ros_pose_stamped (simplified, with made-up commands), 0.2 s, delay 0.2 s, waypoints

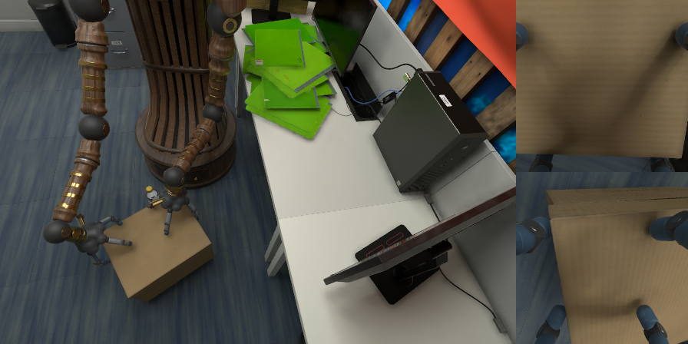R 726 -205 287, -20 31 -93, 16 95 28, 140, tips 0 -81 179, 80 0 179, 0 79 179, -80 0 179. L 570 38 300, 11 -14 -98, -14 -98 12, 195, tips 0 110 179, 110 0 179, 0 -110 179, -109 -1 179. Camera 1097 342 1541, -53 6 -84, -3 100 9
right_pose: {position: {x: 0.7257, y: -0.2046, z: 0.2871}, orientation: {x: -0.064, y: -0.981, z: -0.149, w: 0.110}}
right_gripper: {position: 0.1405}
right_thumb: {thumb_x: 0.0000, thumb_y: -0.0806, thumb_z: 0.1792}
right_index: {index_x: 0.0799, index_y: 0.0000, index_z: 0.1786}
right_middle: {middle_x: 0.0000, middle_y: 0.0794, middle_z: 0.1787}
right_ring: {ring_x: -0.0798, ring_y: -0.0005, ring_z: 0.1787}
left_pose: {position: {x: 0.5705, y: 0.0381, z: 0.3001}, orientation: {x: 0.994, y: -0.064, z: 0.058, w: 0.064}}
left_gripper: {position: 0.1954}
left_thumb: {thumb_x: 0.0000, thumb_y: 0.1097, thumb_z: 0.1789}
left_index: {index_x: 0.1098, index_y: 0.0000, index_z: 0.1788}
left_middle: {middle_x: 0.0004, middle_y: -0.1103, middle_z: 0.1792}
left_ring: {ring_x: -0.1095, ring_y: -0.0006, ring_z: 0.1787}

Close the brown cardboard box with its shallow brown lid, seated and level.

right_pose: {position: {x: 0.7162, y: -0.2002, z: 0.2818}, orientation: {x: -0.066, y: -0.979, z: -0.155, w: 0.112}}
right_gripper: {position: 0.1249}
right_thumb: {thumb_x: 0.0000, thumb_y: -0.0706, thumb_z: 0.1796}
right_index: {index_x: 0.0803, index_y: 0.0000, index_z: 0.1787}
right_middle: {middle_x: 0.0000, middle_y: 0.0802, middle_z: 0.1787}
right_ring: {ring_x: -0.0748, ring_y: 0.0017, ring_z: 0.1797}
left_pose: {position: {x: 0.5658, y: 0.0346, z: 0.2966}, orientation: {x: 0.993, y: -0.068, z: 0.061, w: 0.070}}
left_gripper: {position: 0.1853}
left_thumb: {thumb_x: 0.0000, thumb_y: 0.1098, thumb_z: 0.1788}
left_middle: {middle_x: 0.0046, middle_y: -0.0920, middle_z: 0.1840}
left_ring: {ring_x: -0.1037, ring_y: 0.0020, ring_z: 0.1812}
